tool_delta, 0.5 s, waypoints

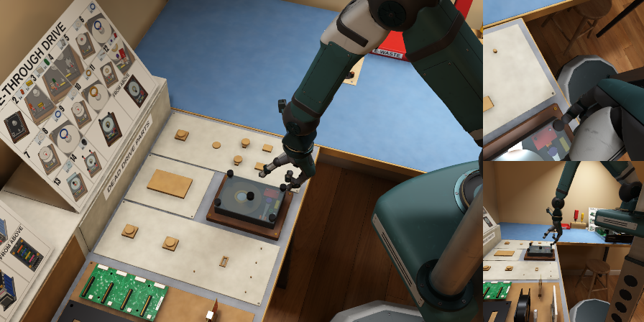R 87 1058 776, -60 80 0, 80 60 0, 45, tips 15 4 124, 14 83 126, 7 44 74. Base. Camera 1145, 0 79 62, 100 0 0

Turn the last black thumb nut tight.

R489505496500421394501t500500500i502503500m500500499 B500500500
